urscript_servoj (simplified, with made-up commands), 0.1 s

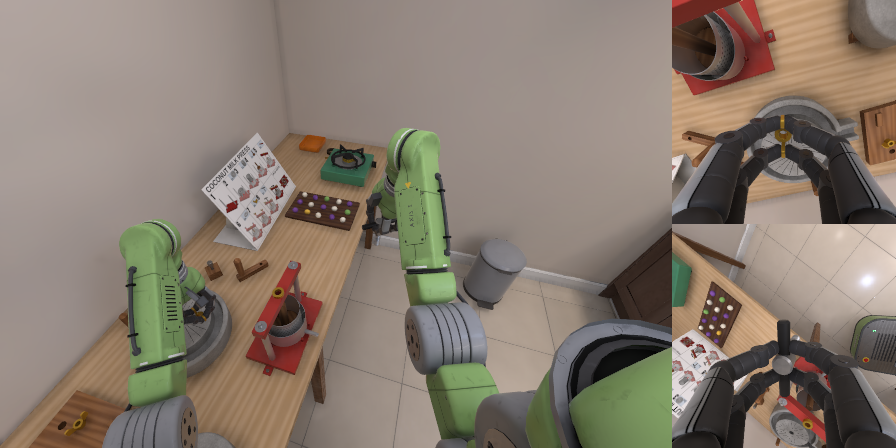R joints 12 2 79 47 129 143 -69, 592 -286 342, 31 1 -95, -95 -5 -31, 7, tips 18 -11 146, 18 12 146, -18 12 146, -18 -12 146. L joints -1 10 43 66 106 163 54, 554 192 205, 0 0 -100, -61 79 0, 0, tips 19 5 146, 18 -9 146, -18 -7 146, -18 7 146. Torso joints 818. Base. Camera 114 -24 849, 69 -21 -69, -29 -96 0
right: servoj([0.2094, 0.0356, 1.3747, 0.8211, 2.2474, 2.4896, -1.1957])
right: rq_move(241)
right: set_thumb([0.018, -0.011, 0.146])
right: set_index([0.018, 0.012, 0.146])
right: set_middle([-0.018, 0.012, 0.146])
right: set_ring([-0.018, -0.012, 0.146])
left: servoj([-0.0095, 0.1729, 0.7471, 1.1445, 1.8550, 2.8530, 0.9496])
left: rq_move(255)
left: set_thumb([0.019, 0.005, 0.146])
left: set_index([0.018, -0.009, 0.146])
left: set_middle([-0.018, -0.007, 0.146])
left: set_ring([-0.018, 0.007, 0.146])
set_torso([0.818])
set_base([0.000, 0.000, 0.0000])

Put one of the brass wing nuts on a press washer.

right: servoj([0.2104, 0.0344, 1.3773, 0.8209, 2.2472, 2.4918, -1.1977])
right: rq_move(255)
right: set_thumb([0.018, 0.013, 0.132])
right: set_index([0.019, -0.027, 0.119])
right: set_middle([-0.018, -0.026, 0.121])
right: set_ring([-0.018, 0.024, 0.124])
left: servoj([-0.1267, 0.3239, 0.6573, 1.0839, 1.8805, 2.8273, 0.9812])
left: set_thumb([0.019, -0.021, 0.129])
left: set_index([0.018, 0.030, 0.119])
left: set_middle([-0.018, 0.030, 0.119])
left: set_ring([-0.018, -0.029, 0.120])
set_base([0.000, 0.000, -0.0003])
